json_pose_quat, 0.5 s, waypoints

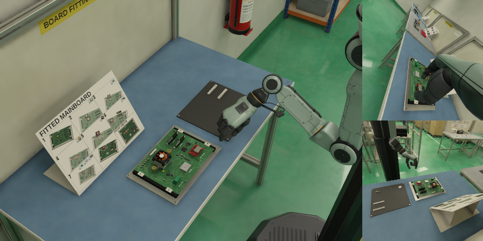R 449 -43 156, 26 -4 -97, 71 69 16, 26, tips 19 25 148, 19 88 150, 8 53 90, -13 48 79. Camera 454 1084 1387, 11 -69 -72, -99 -16 1
{"arm": {"position": [0.449, -0.043, 0.156], "rotation": [0.127, 0.395, 0.909, 0.034], "gripper": 0.026, "thumb": [0.019, 0.025, 0.148], "index": [0.019, 0.088, 0.150], "middle": [0.008, 0.053, 0.090], "ring": [-0.013, 0.048, 0.079]}}

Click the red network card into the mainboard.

{"arm": {"position": [0.445, -0.042, 0.151], "rotation": [0.125, 0.399, 0.908, 0.036], "ring": [-0.013, 0.048, 0.080]}}
